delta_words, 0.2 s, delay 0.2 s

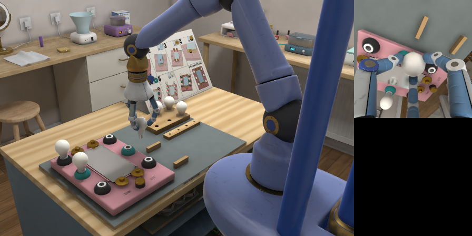R -114 556 1041, 1 100 1, 63 0 -77, 38, tips 0 -27 146, 24 14 146, -23 14 146. Base. Camera 696, 0 46 89, 100 -1 0

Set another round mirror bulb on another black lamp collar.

R left 36 near 85 ccw 24 close 15t500508497i490494496m511494496 B500500500
